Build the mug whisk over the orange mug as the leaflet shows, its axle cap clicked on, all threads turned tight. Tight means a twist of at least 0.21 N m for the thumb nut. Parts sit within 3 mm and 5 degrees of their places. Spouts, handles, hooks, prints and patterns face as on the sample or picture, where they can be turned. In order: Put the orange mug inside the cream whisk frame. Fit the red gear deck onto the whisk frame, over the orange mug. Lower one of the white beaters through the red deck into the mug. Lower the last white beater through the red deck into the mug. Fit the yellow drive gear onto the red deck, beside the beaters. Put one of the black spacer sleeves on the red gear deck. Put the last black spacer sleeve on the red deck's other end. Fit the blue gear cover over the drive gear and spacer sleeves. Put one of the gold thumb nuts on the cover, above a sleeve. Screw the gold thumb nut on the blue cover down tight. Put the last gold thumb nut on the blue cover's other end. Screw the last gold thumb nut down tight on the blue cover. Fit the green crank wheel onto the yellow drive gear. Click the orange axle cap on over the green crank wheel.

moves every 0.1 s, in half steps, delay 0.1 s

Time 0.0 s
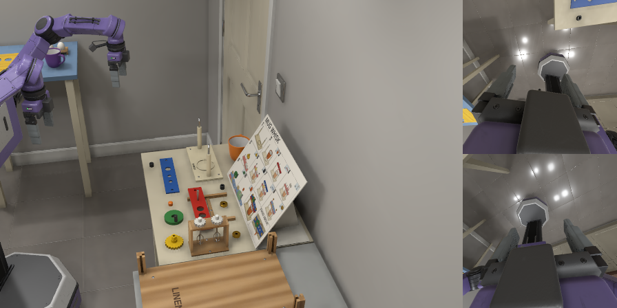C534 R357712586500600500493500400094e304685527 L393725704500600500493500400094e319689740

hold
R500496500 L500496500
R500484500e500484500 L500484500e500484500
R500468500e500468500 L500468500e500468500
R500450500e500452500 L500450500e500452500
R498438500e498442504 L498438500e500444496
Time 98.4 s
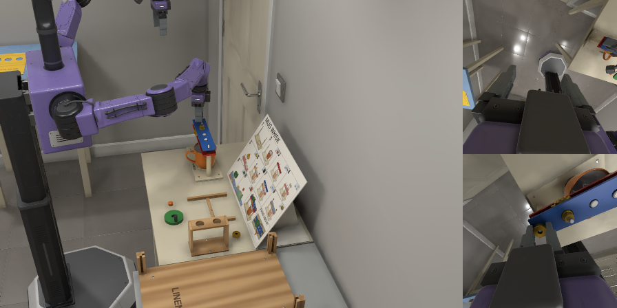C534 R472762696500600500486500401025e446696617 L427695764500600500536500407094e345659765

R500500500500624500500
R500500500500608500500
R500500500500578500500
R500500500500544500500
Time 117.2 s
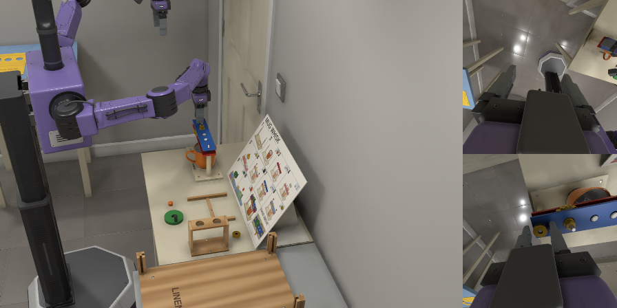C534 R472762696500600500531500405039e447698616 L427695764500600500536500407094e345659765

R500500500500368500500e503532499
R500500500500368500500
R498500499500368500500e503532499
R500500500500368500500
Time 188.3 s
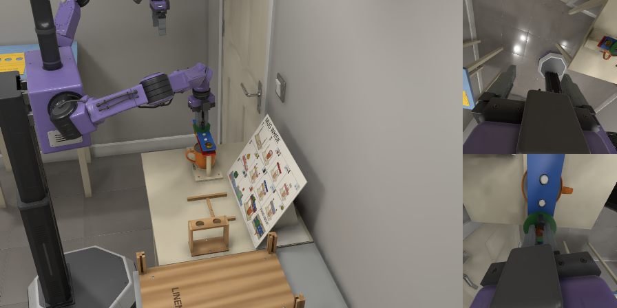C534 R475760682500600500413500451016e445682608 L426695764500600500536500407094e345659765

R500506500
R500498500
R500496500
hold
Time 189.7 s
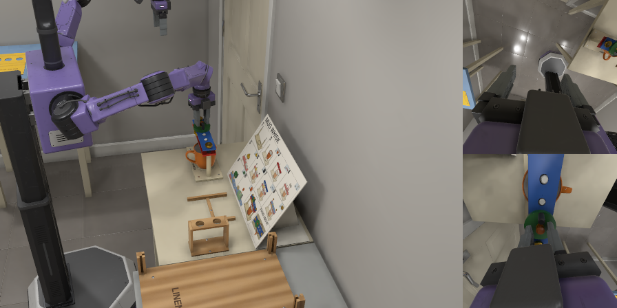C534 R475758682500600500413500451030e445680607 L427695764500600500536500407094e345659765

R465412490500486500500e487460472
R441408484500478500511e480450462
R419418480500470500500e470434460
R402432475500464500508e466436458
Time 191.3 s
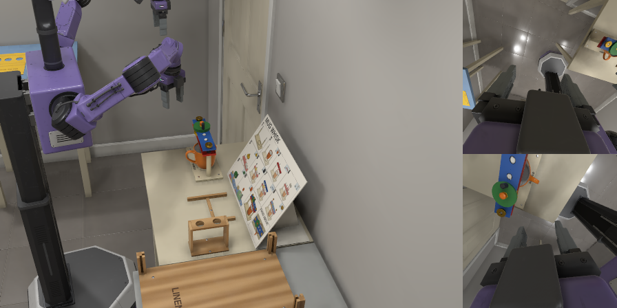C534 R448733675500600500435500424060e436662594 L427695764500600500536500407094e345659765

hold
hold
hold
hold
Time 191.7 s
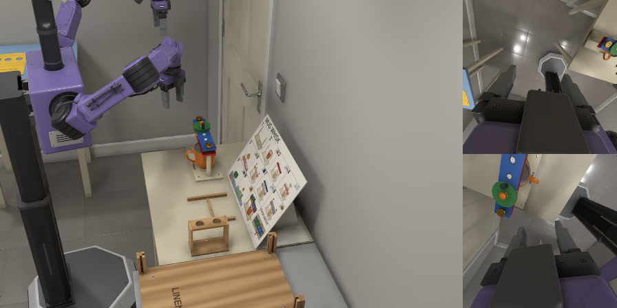C534 R448733675500600500435500424060e436662594 L427695764500600500536500407094e345659765

done
